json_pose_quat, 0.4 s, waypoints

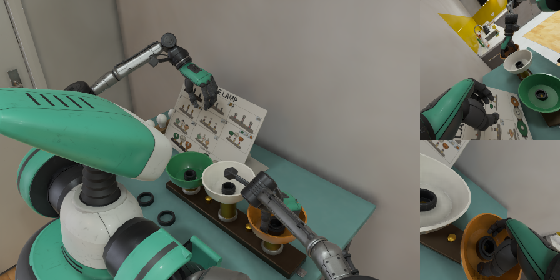R 418 -176 120, -1 -1 -100, 100 -2 -1, 69, tips 15 5 124, 24 89 126, 7 89 126, -10 40 64, -22 40 57. L 539 227 273, 3 -15 -99, -17 97 -15, 27, tips 15 -25 125, 21 -68 125, 4 -67 125, -13 -68 122, -27 -71 109. Base. Camera -137 -504 823, 57 59 -57, 71 -70 -1
{"right": {"position": [0.418, -0.176, 0.120], "rotation": [0.000, 0.714, 0.700, -0.006], "gripper": 0.069, "thumb": [0.015, 0.005, 0.124], "index": [0.024, 0.089, 0.126], "middle": [0.007, 0.089, 0.126], "ring": [-0.010, 0.040, 0.064], "little": [-0.022, 0.040, 0.057]}, "left": {"position": [0.539, 0.227, 0.273], "rotation": [0.009, -0.086, 0.994, -0.074], "gripper": 0.027, "thumb": [0.015, -0.025, 0.125], "index": [0.021, -0.068, 0.125], "middle": [0.004, -0.067, 0.125], "ring": [-0.013, -0.068, 0.122], "little": [-0.027, -0.071, 0.109]}, "base": [0.000, 0.000, 0.000]}

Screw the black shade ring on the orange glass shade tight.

{"right": {"position": [0.419, -0.176, 0.119], "rotation": [-0.003, 0.382, 0.924, -0.004], "thumb": [0.015, 0.004, 0.124], "index": [0.023, 0.089, 0.125], "middle": [0.007, 0.090, 0.126], "ring": [-0.010, 0.041, 0.065], "little": [-0.021, 0.039, 0.059]}, "left": {"thumb": [0.015, -0.025, 0.124], "index": [0.021, -0.069, 0.125], "ring": [-0.013, -0.069, 0.122], "little": [-0.027, -0.070, 0.109]}}
